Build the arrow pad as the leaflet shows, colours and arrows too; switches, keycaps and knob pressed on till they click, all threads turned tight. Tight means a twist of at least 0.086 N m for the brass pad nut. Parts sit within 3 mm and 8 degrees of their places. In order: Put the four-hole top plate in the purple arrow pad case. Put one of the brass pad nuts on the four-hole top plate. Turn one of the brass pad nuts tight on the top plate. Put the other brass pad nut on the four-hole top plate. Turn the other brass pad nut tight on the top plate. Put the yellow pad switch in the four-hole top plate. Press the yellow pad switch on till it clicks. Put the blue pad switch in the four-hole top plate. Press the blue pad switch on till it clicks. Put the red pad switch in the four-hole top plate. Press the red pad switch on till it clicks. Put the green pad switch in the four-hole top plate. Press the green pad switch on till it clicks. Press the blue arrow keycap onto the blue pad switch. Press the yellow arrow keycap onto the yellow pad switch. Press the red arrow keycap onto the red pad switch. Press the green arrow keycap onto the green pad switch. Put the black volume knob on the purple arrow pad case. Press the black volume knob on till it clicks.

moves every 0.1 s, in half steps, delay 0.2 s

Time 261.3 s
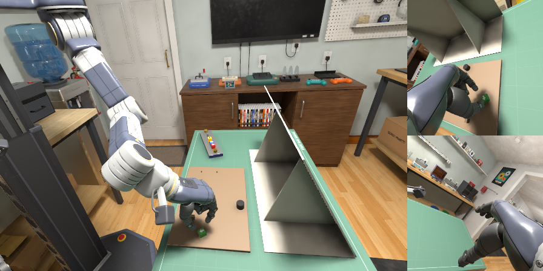C529 R442553277556577468567436462096t515488623i521606624m504606625r487607622l472604602e357486253 L489601330500600500411500455012t515472624i515434625m506457574r490459566l478461559e437555392

L499528503
L499530503
L499526503
L499516503
L498506504
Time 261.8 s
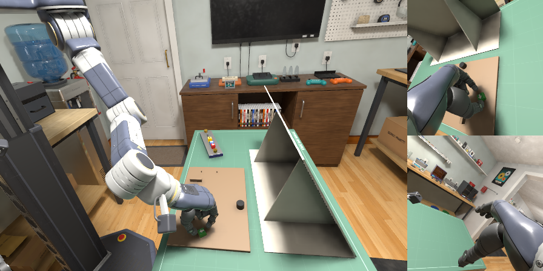C529 R442553277556577468567436462096t515488623i521606624m504606625r487607622l472604602e357486253 L489607330500600500410500456012t515472624i515434625m506457574r490459566l478461559e436556392

hold
Lt500496499i500503499
L499500503t501491498i501508498m500500498r500500497l501499498
Lt501486496i502513496m500500497
Lt501490497i501509497m500500497r500500497l501499497
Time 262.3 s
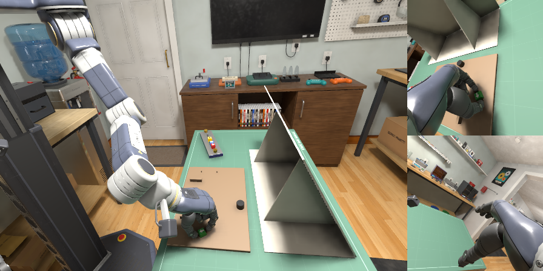C529 R442553277556577468567436462096t515488623i521606624m504606625r487607622l472604602e357486253 L489609331500600500410500456011t515472624i516434625m506457574r490459566l478461559e435556392

Lt500494499i500505499m500500497r500500497
Lm500500497l500500498
Li501506499m500500497r500500497l500500498
L499494503t501493498i501507498m500500497l500500498
L499488503t501492498i501508498m500500497r500499497l500499498
